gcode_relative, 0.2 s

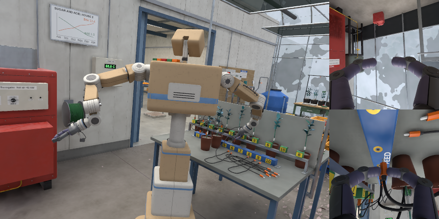R 328 -529 91, 44 40 -81, -60 80 6, 7, tips 0 -13 130, 0 11 130. L -276 679 212, -18 84 -51, -98 -21 0, 25, tips 0 21 130, 0 -20 131. Base. Camera -1373 183 625, 98 -6 -18, -5 -99 9

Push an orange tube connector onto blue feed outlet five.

T1 G91 G1 X36.8 Y22.6 Z-5.7 A1.0 B-0.8 C-3.1 S0.0
T1 M100 (index) 0.0 0.6 1.0
T2 G91 G1 X0.0 Y0.0 Z0.0 A0.0 B0.0 C0.0 S24.6
